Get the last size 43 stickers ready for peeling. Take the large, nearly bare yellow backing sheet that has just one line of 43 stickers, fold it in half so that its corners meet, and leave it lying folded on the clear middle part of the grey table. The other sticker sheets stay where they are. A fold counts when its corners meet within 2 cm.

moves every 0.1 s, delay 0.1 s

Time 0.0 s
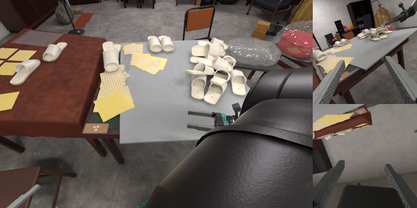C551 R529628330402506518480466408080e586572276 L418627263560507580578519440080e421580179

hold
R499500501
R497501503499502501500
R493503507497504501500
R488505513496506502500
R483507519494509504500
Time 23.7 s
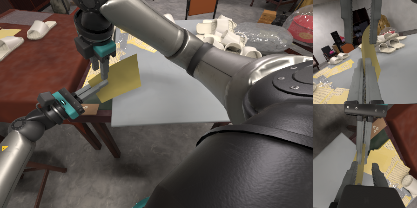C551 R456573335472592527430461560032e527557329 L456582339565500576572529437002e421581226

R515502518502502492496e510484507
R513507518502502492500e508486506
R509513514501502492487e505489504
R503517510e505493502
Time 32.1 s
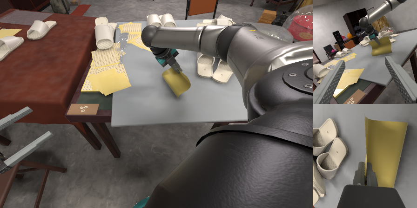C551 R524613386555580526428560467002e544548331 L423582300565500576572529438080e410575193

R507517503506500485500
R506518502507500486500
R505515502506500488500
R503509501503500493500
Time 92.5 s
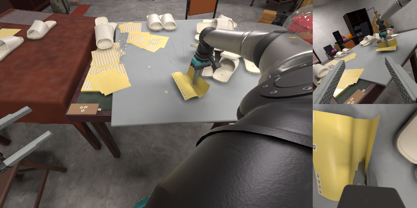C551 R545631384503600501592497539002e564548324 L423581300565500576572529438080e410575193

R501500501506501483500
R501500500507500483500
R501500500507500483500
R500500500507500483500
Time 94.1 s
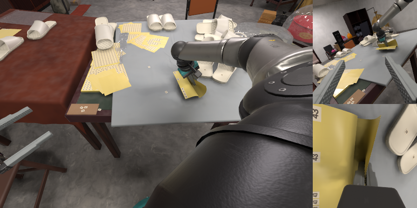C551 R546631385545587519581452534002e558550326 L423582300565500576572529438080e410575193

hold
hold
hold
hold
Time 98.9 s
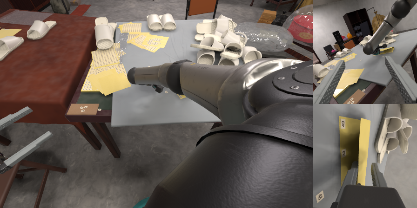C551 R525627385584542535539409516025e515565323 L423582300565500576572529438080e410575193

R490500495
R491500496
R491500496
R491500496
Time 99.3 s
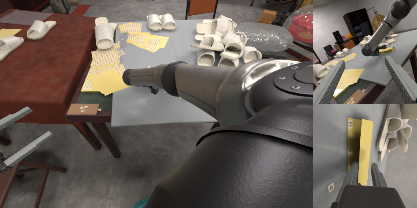C551 R521627383584542535539409516025e512566321 L423582300565500576572529438080e410575193

R490500496
R490499496500500500503
R489496496
R490494496500500500507
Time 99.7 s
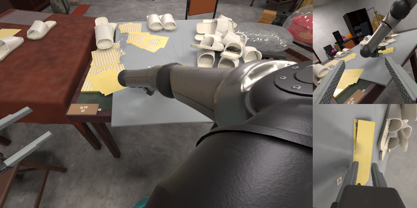C551 R517626381584542535539409516028e508566320 L423582300565500576572529438080e410575193

R489493495
R489491495
R493494498
hold
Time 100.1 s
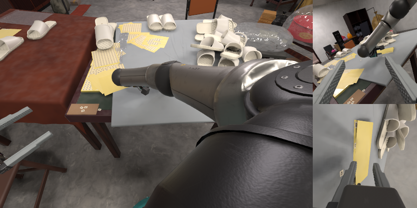C551 R512623379583543535539410516032e508565321 L423582300565500576572529438080e410575193

R500500500
hold
hold
R497492499498500505513e516490512
R494482497496500510528
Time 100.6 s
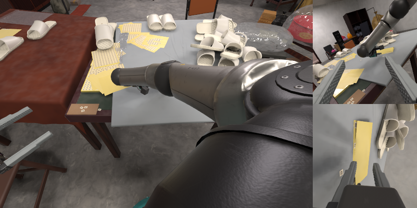C551 R512623379583543535540410517032e507564321 L423582300565500576572529438080e410575193

R495475497494501513500
R494473497494501515525
R495470499494500515500
R498467499494500515515
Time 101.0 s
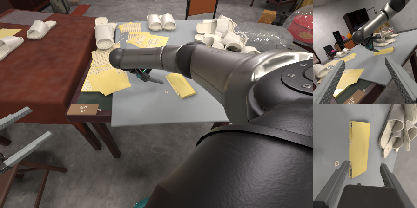C551 R509612378572562530558422524066e521557329 L423582300565500576572529438080e410575193

R501466500494500514500
R502467501494500513504e524477508
R502474501495501511500e519479506
R502481501496501508500
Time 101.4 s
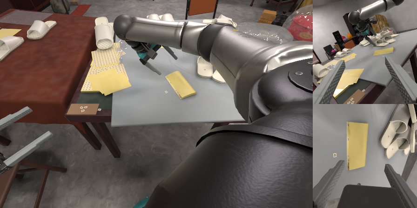C551 R509597378558578524572438530080e534547333 L423582300565500576572529438080e410575193

R501490501498500504500
hold
R500500500
hold
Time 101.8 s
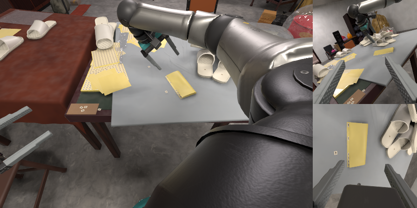C551 R510593378553582522575442532080e538544334 L423581300565500576572529438080e410575192

hold
hold
hold
hold
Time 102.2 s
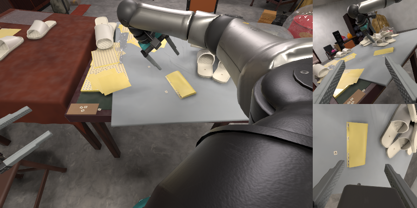C551 R510593378553582522575442532080e538544334 L423581300565500576572529438080e410575192

hold
hold
hold
hold
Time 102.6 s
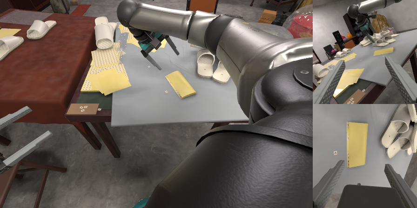C551 R510593378553582522575442532080e538544334 L423581300565500576572529438080e410575192

done
